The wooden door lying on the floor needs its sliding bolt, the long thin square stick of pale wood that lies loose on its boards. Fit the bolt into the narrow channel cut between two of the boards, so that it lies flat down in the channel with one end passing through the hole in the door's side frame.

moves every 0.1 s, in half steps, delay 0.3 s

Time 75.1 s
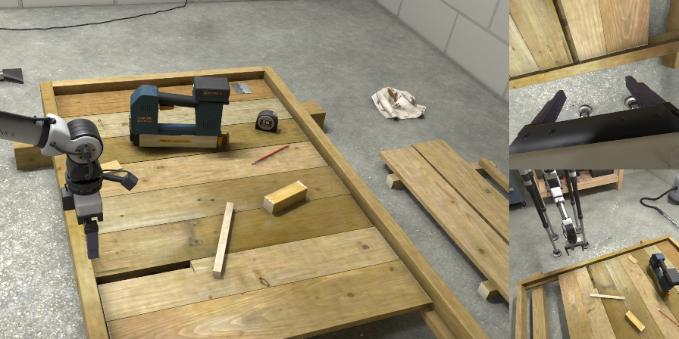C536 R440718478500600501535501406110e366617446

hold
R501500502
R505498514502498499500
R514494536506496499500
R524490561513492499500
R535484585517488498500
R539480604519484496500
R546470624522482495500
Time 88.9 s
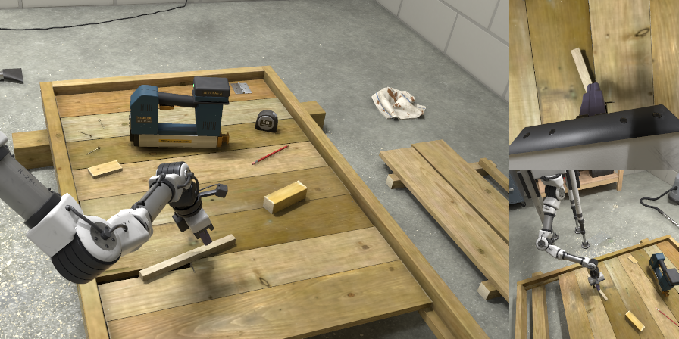C536 R499758519537592513545495411000e450681429

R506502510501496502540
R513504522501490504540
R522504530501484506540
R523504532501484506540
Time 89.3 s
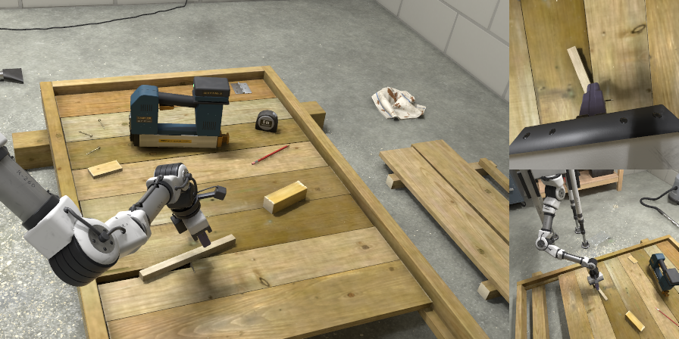C536 R499758520536592514545496411000e450681429

R520508529502484507539
R518514527503486505500
R514522518501490504500
R508528510
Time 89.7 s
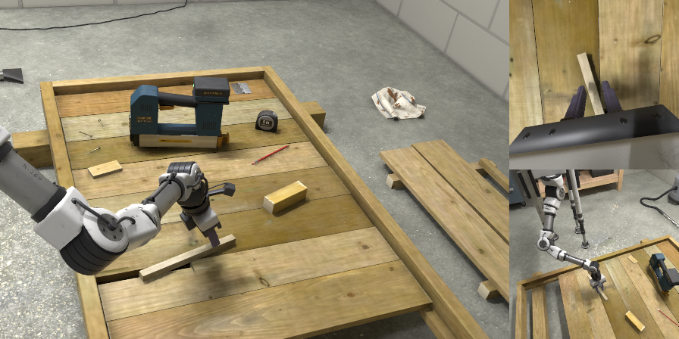C536 R504760526530594518555499417052e454678435

R503530505
R501528502
R502520500
hold
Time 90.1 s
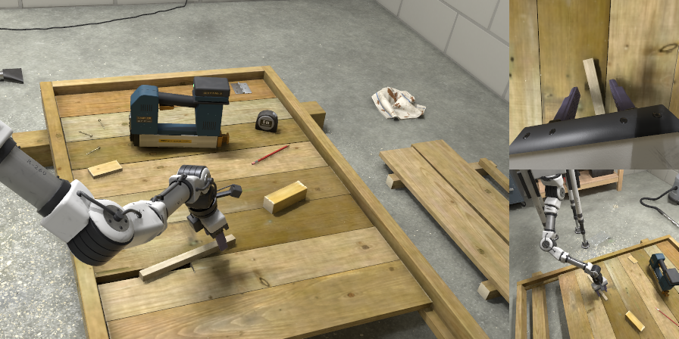C536 R505764528528594519558500418055e454679439

hold
hold
R498500500500500500460
R500500500500500500460
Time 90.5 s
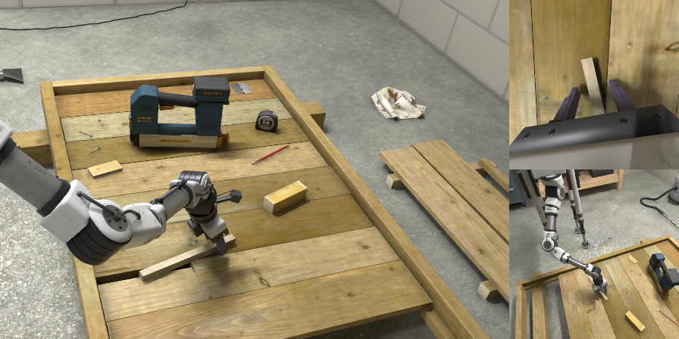C536 R506767528528594520558500418055e454680440

R500500500500500500460
R500500500500500500460
R500500500500500500468
Re504494499
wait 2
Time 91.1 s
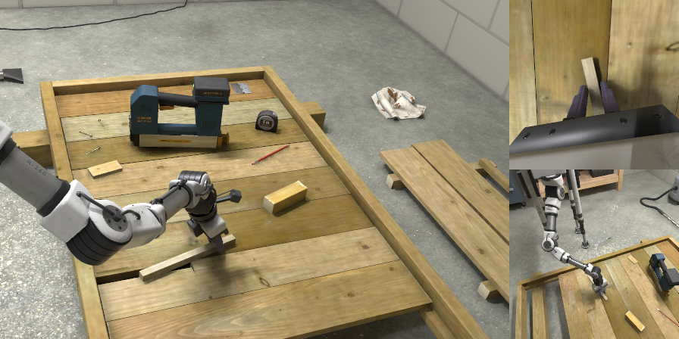C536 R506767529528594520558500418019e454680440

hold
hold
R494478492500504498500
R484458482499508498500
R468452462499518496500
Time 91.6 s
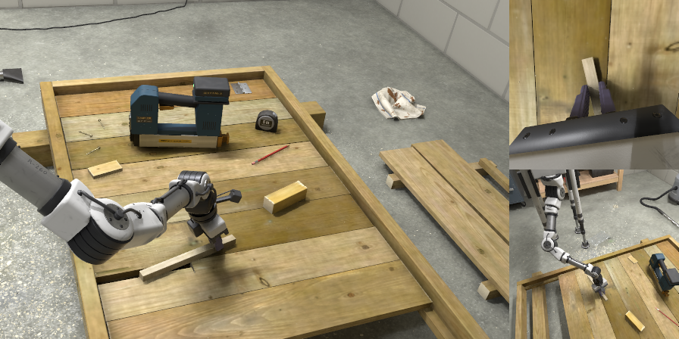C536 R506767528528594520558500418019e454679440

R456466444498526493500e474510438
R451484439498530491500e465518440
R453500446498526493500e464520454
R462514460497520495500e468522472
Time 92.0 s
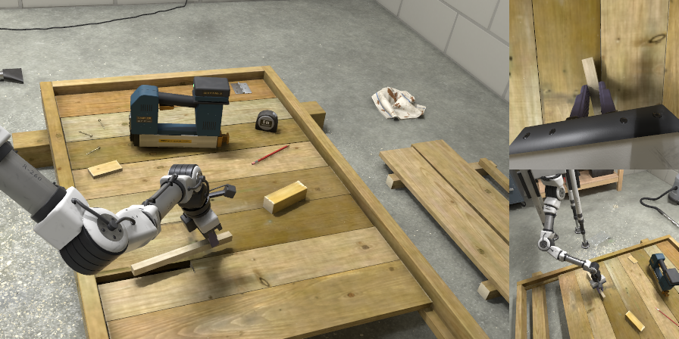C536 R500759522533593516548498413019e451680430

R473520475499512498500e477516484
R487516487
R495506497500502500500
hold
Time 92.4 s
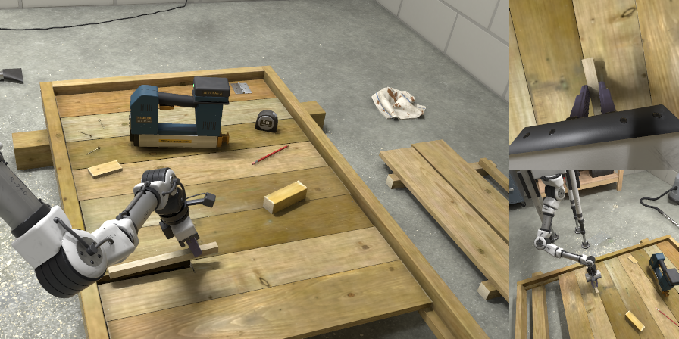C536 R492760513539592510535495407019e445684424

hold
R500500500
R500502500
R498506501499500498500
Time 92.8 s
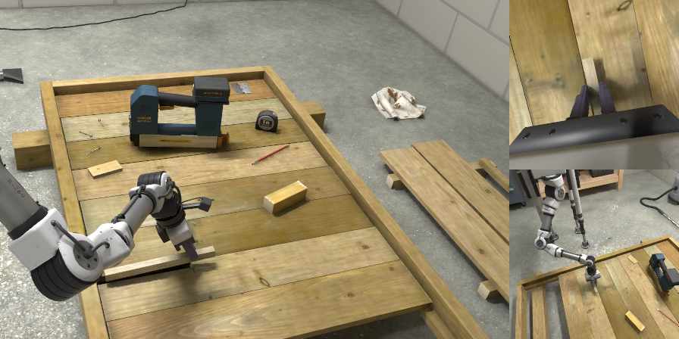C536 R492761513539592509534495406019e444685423

R497508503499500496500
R497508503499502496500
R497506503
R497504505
R497504505500500498500
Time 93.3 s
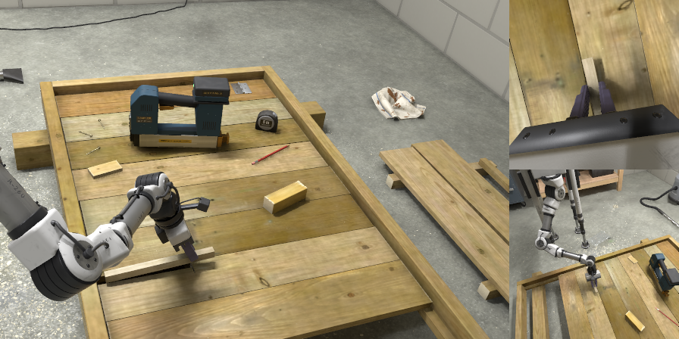C536 R491763513541591509534494406019e444685424

R497502505
R497502503
R499502504502500500500
R500502502504502501500
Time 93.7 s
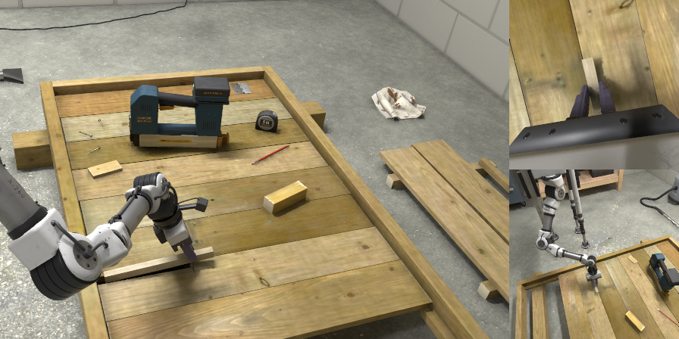C536 R491763514542590508534493406019e443686425

R500502502504502499500
R498502500504502499500
R497506497506502499500
R497506495506502499500
